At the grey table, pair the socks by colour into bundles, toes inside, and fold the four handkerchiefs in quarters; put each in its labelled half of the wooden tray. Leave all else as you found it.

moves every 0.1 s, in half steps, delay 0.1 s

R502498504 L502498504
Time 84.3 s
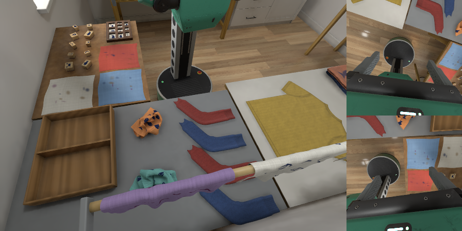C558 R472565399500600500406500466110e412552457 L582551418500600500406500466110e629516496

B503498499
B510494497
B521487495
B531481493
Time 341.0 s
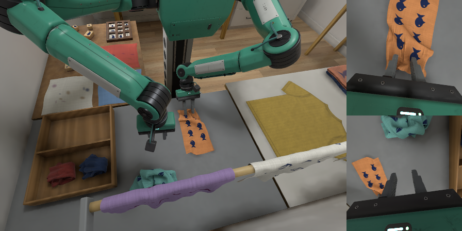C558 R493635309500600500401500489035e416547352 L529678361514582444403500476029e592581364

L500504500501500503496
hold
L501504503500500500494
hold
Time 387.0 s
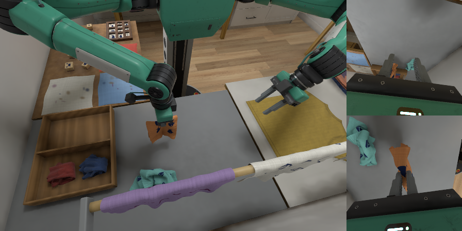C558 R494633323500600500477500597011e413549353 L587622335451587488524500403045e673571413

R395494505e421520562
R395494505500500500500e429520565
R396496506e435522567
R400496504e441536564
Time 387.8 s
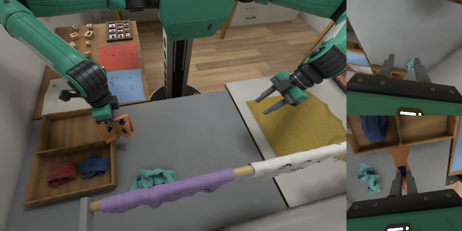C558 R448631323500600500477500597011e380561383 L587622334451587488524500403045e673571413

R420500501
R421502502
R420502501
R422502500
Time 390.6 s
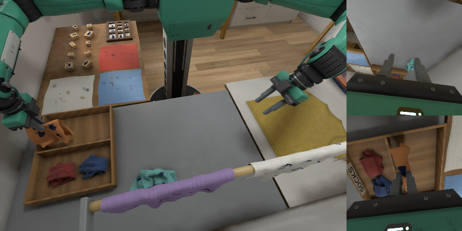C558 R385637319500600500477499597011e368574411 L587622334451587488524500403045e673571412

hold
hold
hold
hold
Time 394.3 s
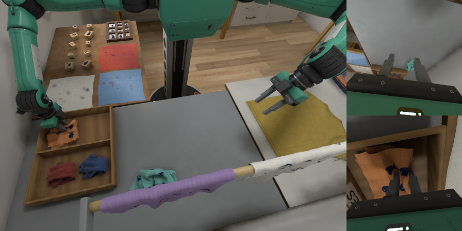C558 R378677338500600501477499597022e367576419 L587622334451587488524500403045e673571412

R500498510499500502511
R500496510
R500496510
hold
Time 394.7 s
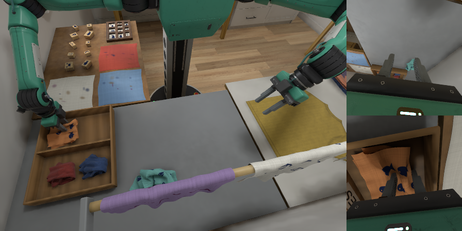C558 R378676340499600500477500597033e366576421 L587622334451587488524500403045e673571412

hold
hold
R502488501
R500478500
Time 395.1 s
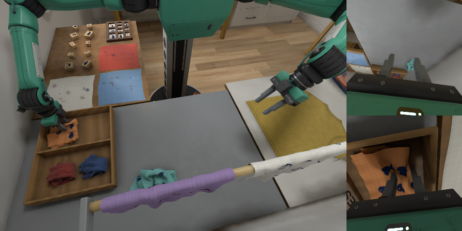C558 R378676340499600500477500597033e366576421 L587622334451587488524500403045e673571412

R501472498
R503470495499498497500
R506468492502498494500
R507464490502500489497
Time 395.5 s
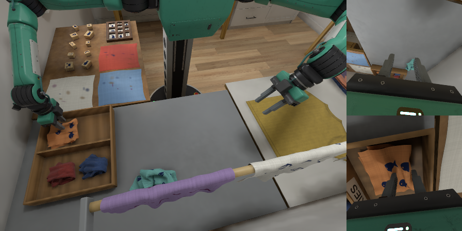C558 R378671339501600500476500597033e366576423 L587622335451587488524500403045e673571412

R509460487503500485500
R510458485504500481500
R508472491502500487500
hold
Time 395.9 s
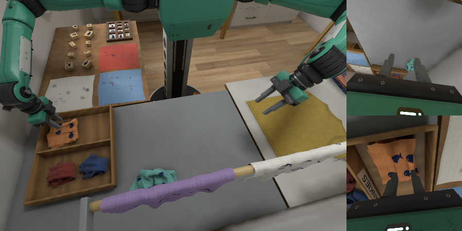C558 R380663336511599503476500597030e366576423 L587622334451587488524500403045e673571412

hold
R501498503500500500500
hold
R502498501
hold
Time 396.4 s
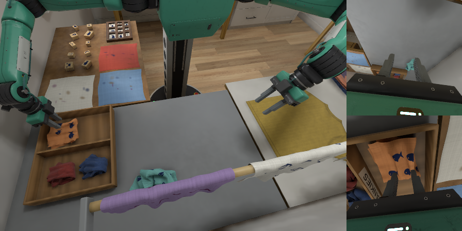C558 R380662336513599503476500597030e366576422 L587622334451587488524500403045e673571412

hold
hold
R497516501500500507490
R496532499497500515484
R497536501497500515500
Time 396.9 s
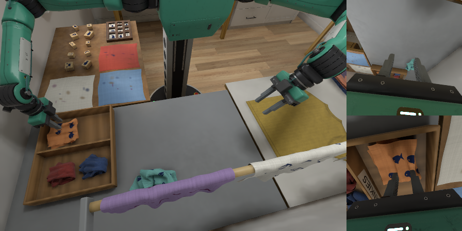C558 R379665336510599503476499597016e366575421 L587622335451587488524500403045e673571412

R496532502496500512500
R498526503497500508500
R501520503498500506500
R501520503
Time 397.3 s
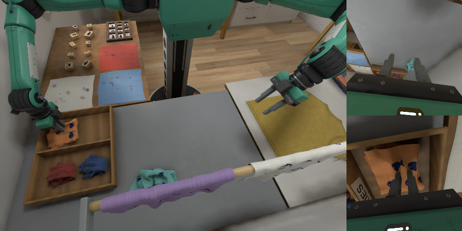C558 R379672336502600501476500597014e367575419 L587622334451587488524500403045e673571412

R501518503
R501514503499502502500
R501510503
hold
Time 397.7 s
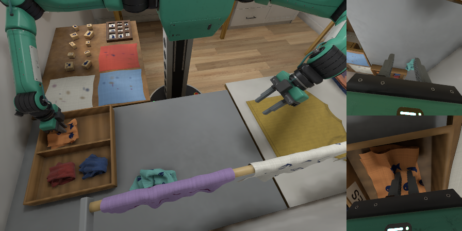C558 R379677336500600500477499597014e367575416 L587622334451587488524500403045e673571412

hold
R502498501
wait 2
R501496506500500500508
R500496510500500500516
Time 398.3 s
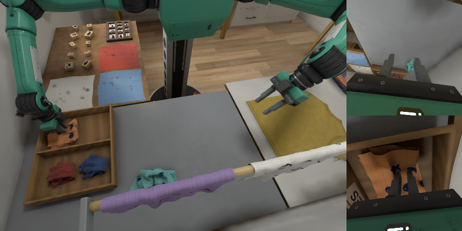C558 R379677336500600500477500597015e367575416 L587622334451587488524500403045e673571412

R499498512
R498498511500500500508
R498498511
R500498510500500500508e502506508
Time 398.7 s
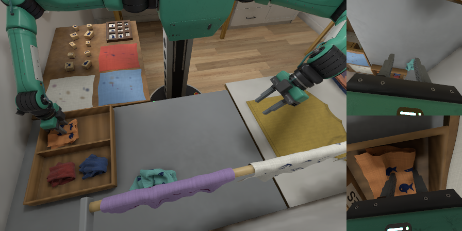C558 R378677338500600501477499597038e367575418 L587622334451587488524500403045e673571412

R500498510
R500496510
hold
hold
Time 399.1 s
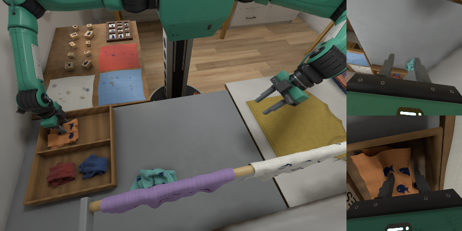C558 R378677339500600501477499597046e366576420 L587622334451587488524500403045e673571412

R501498503
hold
R501496503
R502482501
R503466499499500497500
R506458499501500496500
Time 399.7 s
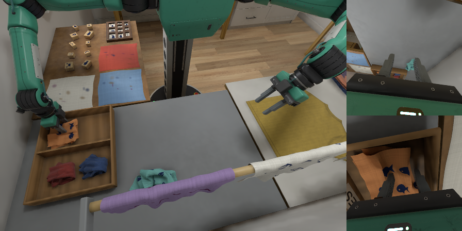C558 R378676339500600501477499597046e366576421 L587622334451587488524500403045e673571412

R507456497502500494500
R515454493501500491500
R521450490502500489500
R533446487503500485500
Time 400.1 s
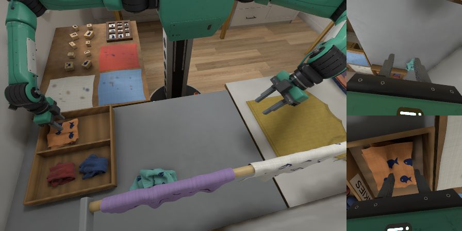C558 R379666338505600501477500597046e366576424 L587622334451587488524500403045e673571412

R547442481502500482500
R559440478505500479500
R569438474505500475497
R576436470505500472497
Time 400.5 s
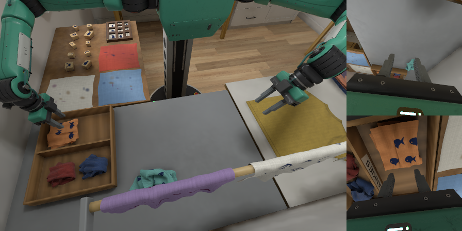C558 R387656335516599504477500597046e366575422 L587622334451587488524500403045e673572412

R575436472505500472500
R549458482505500482500
hold
hold
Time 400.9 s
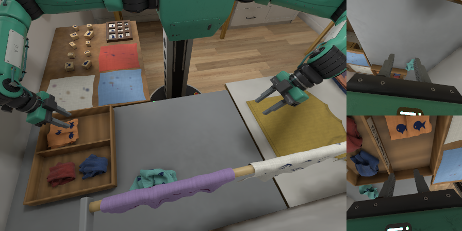C558 R403642329536593509477500597043e367575415 L587622334451587488524500403045e673571412

hold
hold
hold
R539474493498500499500 L503488499
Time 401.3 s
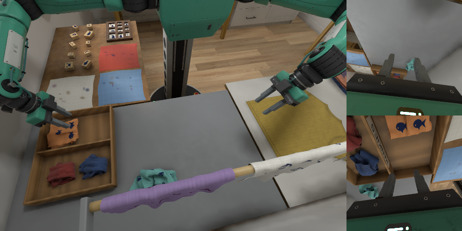C558 R403642329536593509477499597043e367575415 L587622335451587488524500403045e673571412

R577452483 L502476497
R590442479498500499500 L503472495497500501500
R590442479498500496500 L505472493
R590444479 L503470492498500499500
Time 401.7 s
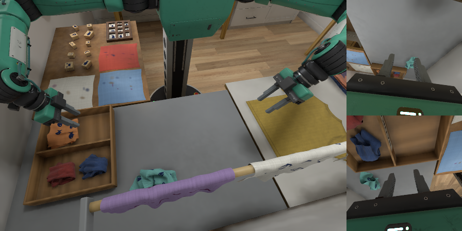C558 R417634326537593508477500597043e368574410 L587618333451586488524500403045e673570412

R588444478497500498500 L501468491497500498500
R588444478e517478446 L502468489e495494497
R588444478498500496500e521474441 L504468491498500499500e491484492
R589444476e525474439 L505468489498500499500
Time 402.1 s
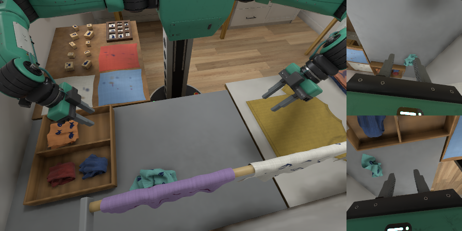C558 R439621320539592507477502597043e371571401 L587611331452587486524498403045e672568411

R587446475497500498500e529476437 L504464488497500498500
R589446476e531472437 L504462488497500498500
R588444478497500498500e536468437 L504464488
R587444475497500498500e541464436 L503460485497500498500
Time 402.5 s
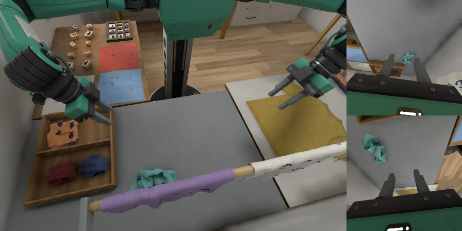C558 R458609315540592506477504597043e377565388 L588603327454587485524496403045e670563409

R589442474497500498500 L503458485497500498500
R589440476497500498500 L503454485497500498500
R589440476497500498500 L504452483497500498500
R590438475495500497500 L504450481497500498500
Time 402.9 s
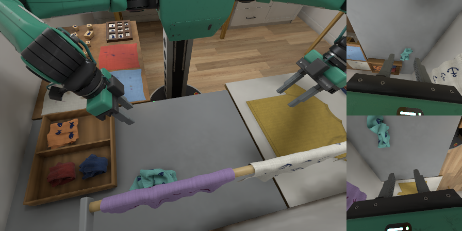C558 R478597309541591504477507597043e387557375 L589594323455588483523493403045e668560407

R590440475 L503448478497500498500
R589440474496500499500e566458446 L503448475497498498500
R587442472494500498500e571454449 L504450473496498495500
R585446471 L504450473
